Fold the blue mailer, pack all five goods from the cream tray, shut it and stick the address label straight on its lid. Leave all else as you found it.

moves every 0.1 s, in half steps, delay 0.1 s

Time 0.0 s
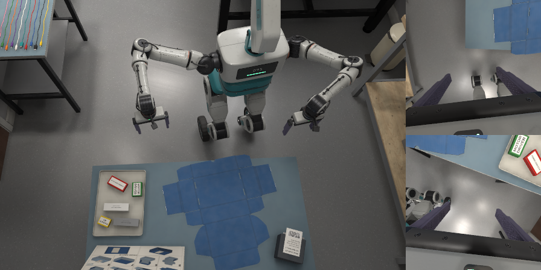C567 R449871411500600500403500476128e437810485 L625859408500600500403500476128e676804462

hold
B500500498
B500500492
B500500483
B500500474
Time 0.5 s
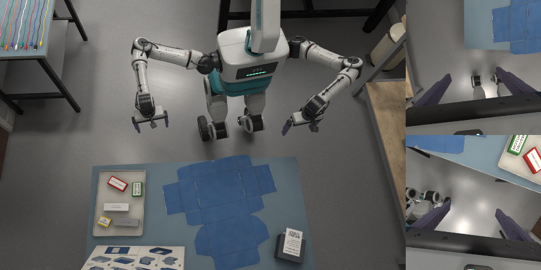C567 R448871413500600500403500477128e437810486 L624859407500600500403500477128e676804461

R498500501 B500500466
L497500499 B500500459
R499500503 B500500452
B500500446
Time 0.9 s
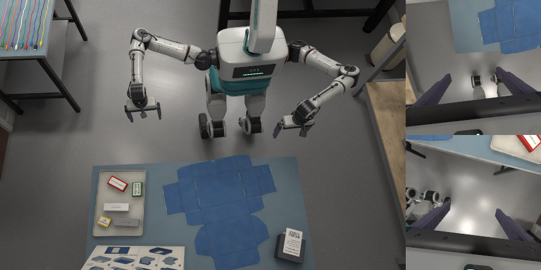C567 R439871425500600500401500486128e435810499 L614859402500600500401500486128e670804450

B500500440
B500500434
R498500501 B500500430
B500500426
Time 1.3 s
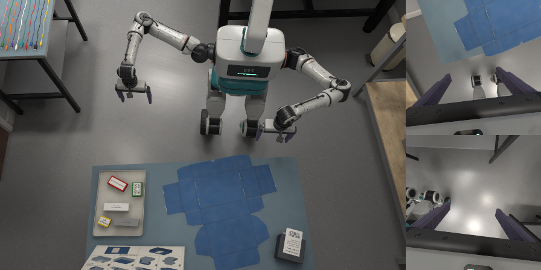C567 R425871450500600500400500505128e436810524 L593859395500600500400500505128e657804432

B500500423
B500500421
B500500420
L498500501 B500500420
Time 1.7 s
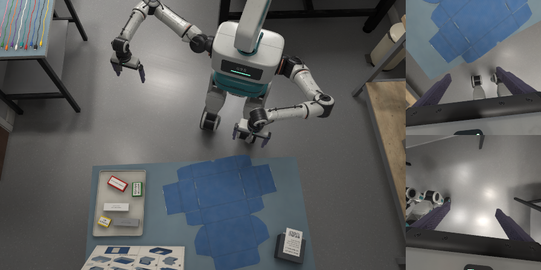C567 R414871490500600500405500531128e442810554 L561859392500600500405500531128e636804412

B500500420
L500500500 B500500421
B500500424
B500500428
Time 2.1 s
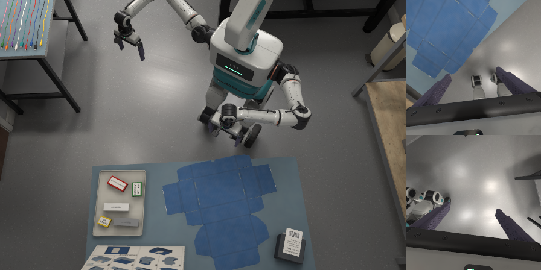C567 R413871523500600500414500551128e457810584 L535859396500600500414500551128e609804398

B500500431
B500500436
B500500442
B500500448
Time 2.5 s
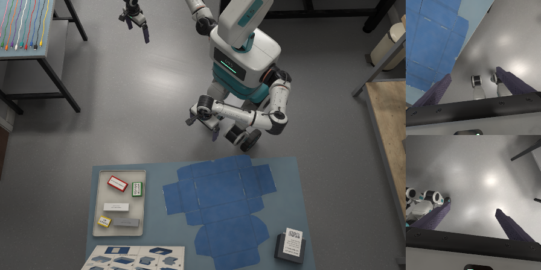C567 R420871559500600500428500570128e475810605 L509859407500600500428500570128e584804392

L502500499 B500500454
R499500498 B500500462
B500500470
B500500478
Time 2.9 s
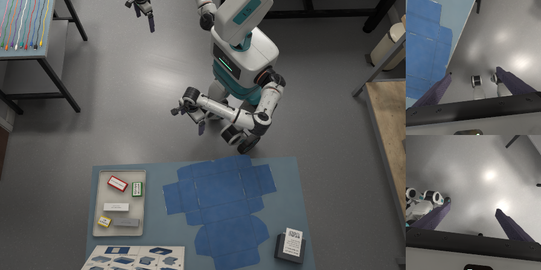C567 R427871576500600500437500578128e490810617 L497859414500600500437500578128e567804390

B500500485
R499500498 L501500497
B506500499
B517500500
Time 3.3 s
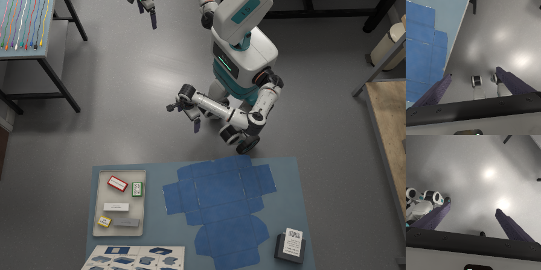C567 R430871582500600500441500581128e495810621 L493859418500600500441500581128e561804390

B530500500
B542500499
B551500499
B557500499
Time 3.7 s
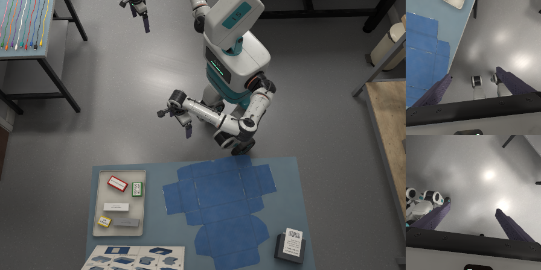C567 R418871574500600500441500581128e485810614 L481859409500600500441500581128e552804383

B560500499
B561500499
B560500499
B555500499
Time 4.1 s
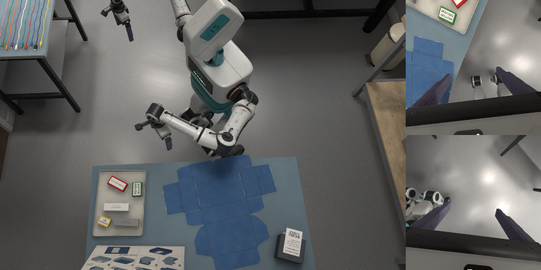C567 R397871558500600500442500581128e464810599 L458859393500600500442500581128e530804368

B547500499
B538500499
B527500500
B514500500
